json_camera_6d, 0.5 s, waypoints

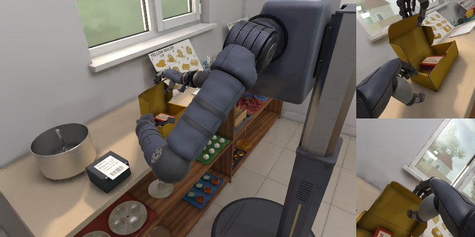R -81 -150 1080, -52 43 73, -64 -77 0, 46, tips 15 17 125, 21 77 125, 4 78 125, -12 76 122, -28 78 110. L -111 50 1058, 13 49 86, 31 80 -51, 52, tips 15 -13 124, 21 -79 125, 4 -80 125, -13 -81 122, -28 -83 109. Base. Camera 1433, -8 -85 -52
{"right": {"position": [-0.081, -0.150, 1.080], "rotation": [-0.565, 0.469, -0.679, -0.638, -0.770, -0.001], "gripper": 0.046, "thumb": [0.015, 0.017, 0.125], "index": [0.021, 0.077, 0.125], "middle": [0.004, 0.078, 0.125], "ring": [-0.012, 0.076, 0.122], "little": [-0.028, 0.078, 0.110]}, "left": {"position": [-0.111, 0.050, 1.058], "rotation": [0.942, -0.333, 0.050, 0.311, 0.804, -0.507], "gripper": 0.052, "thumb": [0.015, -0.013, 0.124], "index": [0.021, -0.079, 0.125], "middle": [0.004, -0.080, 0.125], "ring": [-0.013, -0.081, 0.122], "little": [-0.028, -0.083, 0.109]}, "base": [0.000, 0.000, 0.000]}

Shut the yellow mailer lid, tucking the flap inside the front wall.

{"right": {"position": [-0.093, -0.183, 1.063], "rotation": [-0.564, 0.467, -0.680, -0.671, -0.740, 0.049], "gripper": 0.044, "thumb": [0.015, 0.017, 0.125], "index": [0.021, 0.077, 0.126], "middle": [0.004, 0.077, 0.125], "ring": [-0.012, 0.078, 0.122], "little": [-0.028, 0.079, 0.109]}, "left": {"position": [-0.108, 0.064, 1.063], "rotation": [0.942, -0.334, 0.048, 0.305, 0.782, -0.544], "gripper": 0.037, "thumb": [0.015, -0.013, 0.124], "index": [0.020, -0.065, 0.124], "middle": [0.004, -0.081, 0.125], "ring": [-0.012, -0.081, 0.122], "little": [-0.028, -0.083, 0.109]}, "base": [0.000, 0.000, 0.000]}
